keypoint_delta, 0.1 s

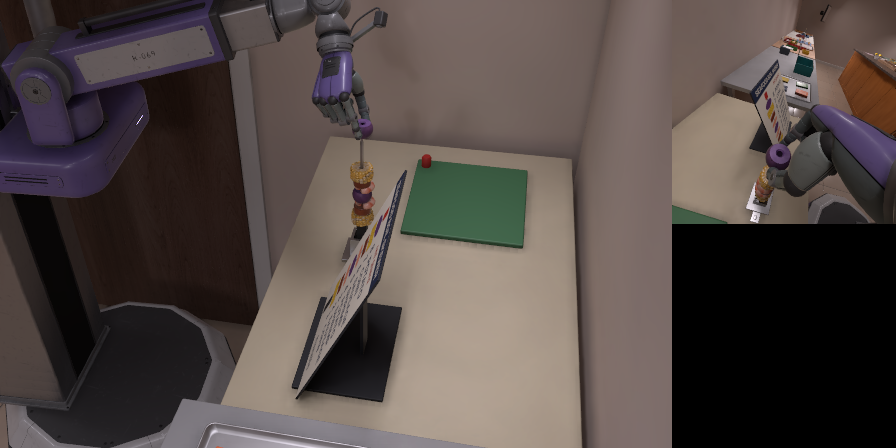R 25 733 1188, 37 92 -14, -33 0 -94, 15, tips 15 19 122, 15 66 123, 7 32 71, -8 28 65, -17 31 57. Base. Camera 1030, -2 63 78, 100 3 0

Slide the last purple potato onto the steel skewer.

R498519498495499487505499515t501514497i502489498m500500500r500500499l501500501 B500500500
